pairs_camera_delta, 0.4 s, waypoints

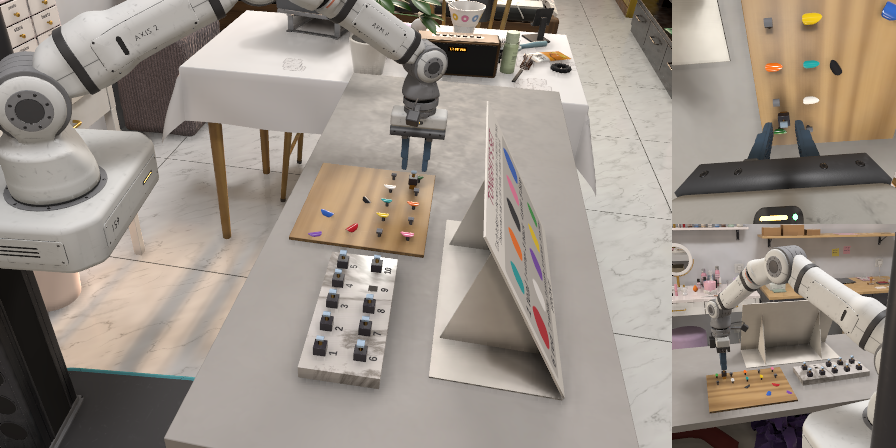R 167 -127 1290, -1 82 57, -98 -12 15, 31. Base. Camera 699, 1 -82 -57

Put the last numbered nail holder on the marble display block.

position x=+0 y=+25 z=+18 rotation rx=+0.0 ry=-0.4 rz=-0.2 | base forward=+0 left=+0 turn_left=+0.0
